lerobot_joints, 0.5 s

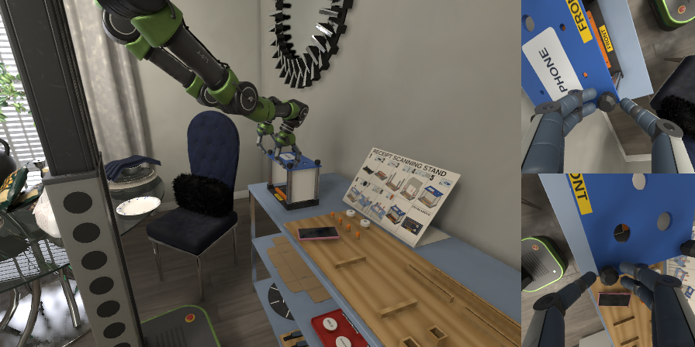R joints -20 44 41 19 -108 41, 648 5 231, 18 -6 -98, 93 -31 19, 33, tips 0 -25 145, 12 24 147, -12 24 147. L joints 1 44 41 -19 -108 -41, 691 252 231, 16 -12 -98, -78 60 -19, 33, tips 0 25 145, 12 -24 147, -12 -25 146. Torso joints 831. Base. Camera 21 -887 582, 45 83 -34, 88 -48 -2
{"right_j1.pos": -20.2, "right_j2.pos": 44.4, "right_j3.pos": 41.0, "right_j4.pos": 18.5, "right_j5.pos": -107.7, "right_j6.pos": 41.0, "right_grip.pos": 26, "right_thumb_x.pos": 0.0, "right_thumb_y.pos": -25.4, "right_thumb_z.pos": 145.4, "right_index_x.pos": 11.5, "right_index_y.pos": 24.4, "right_index_z.pos": 146.5, "right_middle_x.pos": -11.5, "right_middle_y.pos": 24.3, "right_middle_z.pos": 146.6, "left_j1.pos": 1.3, "left_j2.pos": 44.3, "left_j3.pos": 41.3, "left_j4.pos": -18.6, "left_j5.pos": -107.7, "left_j6.pos": -40.7, "left_grip.pos": 26, "left_thumb_x.pos": 0.0, "left_thumb_y.pos": 25.3, "left_thumb_z.pos": 145.4, "left_index_x.pos": 11.5, "left_index_y.pos": -24.5, "left_index_z.pos": 146.6, "left_middle_x.pos": -11.5, "left_middle_y.pos": -24.6, "left_middle_z.pos": 146.5, "t1.pos": 830.6, "forward.pos": 0.0, "left.pos": 0.0, "turn_left.pos": 0.0}

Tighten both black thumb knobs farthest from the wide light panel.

{"right_j1.pos": -20.2, "right_j2.pos": 44.4, "right_j3.pos": 41.0, "right_j4.pos": 18.6, "right_j5.pos": -107.7, "right_j6.pos": 41.0, "right_grip.pos": 4, "right_thumb_x.pos": 0.0, "right_thumb_y.pos": -18.2, "right_thumb_z.pos": 145.4, "right_index_x.pos": 11.5, "right_index_y.pos": 14.4, "right_index_z.pos": 146.5, "right_middle_x.pos": -11.5, "right_middle_y.pos": 16.1, "right_middle_z.pos": 146.7, "left_j1.pos": 1.3, "left_j2.pos": 44.3, "left_j3.pos": 41.3, "left_j4.pos": -18.6, "left_j5.pos": -107.7, "left_j6.pos": -40.7, "left_grip.pos": 4, "left_thumb_x.pos": 0.0, "left_thumb_y.pos": 16.8, "left_thumb_z.pos": 145.4, "left_index_x.pos": 11.5, "left_index_y.pos": -16.3, "left_index_z.pos": 146.6, "left_middle_x.pos": -11.5, "left_middle_y.pos": -16.3, "left_middle_z.pos": 146.5, "t1.pos": 830.6, "forward.pos": 0.1, "left.pos": 0.0, "turn_left.pos": 0.0}
